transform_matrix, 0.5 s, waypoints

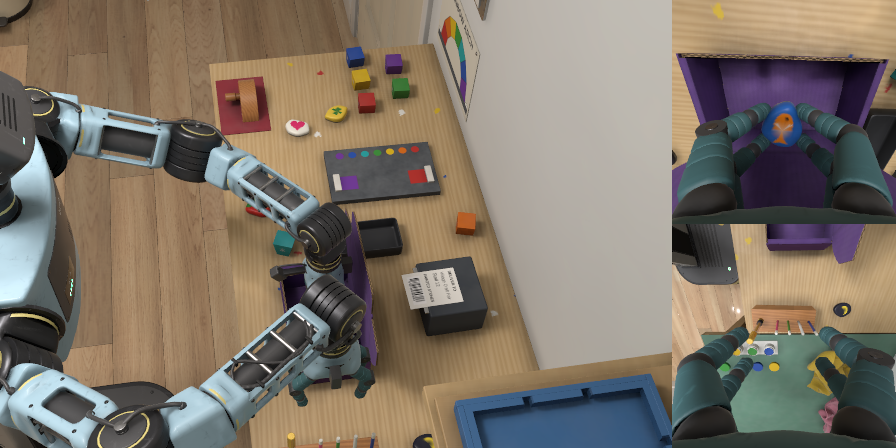R 498 -253 263, 0 0 -100, 100 0 0, 70, tips 19 -43 131, 19 43 131, -19 43 131, -19 -43 131. L 529 -10 99, 0 0 -100, -2 100 0, 23, tips 19 18 130, 19 -20 131, -19 -22 131, -19 21 131. Base. Camera 378 -852 1492, 12 58 -80, 99 -16 2
right matrix: 0.001 1.000 0.000 0.498 1.000 -0.001 0.003 -0.253 0.003 0.000 -1.000 0.263; gripper: 0.070; thumb: 0.019 -0.043 0.131; index: 0.019 0.043 0.131; middle: -0.019 0.043 0.131; ring: -0.019 -0.043 0.131
left matrix: -1.000 -0.020 0.003 0.529 -0.020 1.000 0.003 -0.010 -0.003 0.002 -1.000 0.099; gripper: 0.023; thumb: 0.019 0.018 0.130; index: 0.019 -0.020 0.131; middle: -0.019 -0.022 0.131; ring: -0.019 0.021 0.131
base: 0.000 0.000 0.000

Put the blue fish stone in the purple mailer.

right matrix: 0.001 1.000 0.000 0.498 1.000 -0.001 0.001 -0.252 0.001 0.000 -1.000 0.263
left matrix: -1.000 -0.019 0.003 0.531 -0.019 1.000 0.002 -0.007 -0.004 0.002 -1.000 0.027; gripper: 0.009; thumb: 0.019 0.011 0.128; index: 0.019 -0.008 0.127; middle: -0.019 -0.010 0.127; ring: -0.019 0.009 0.127
base: 0.000 -0.001 0.000
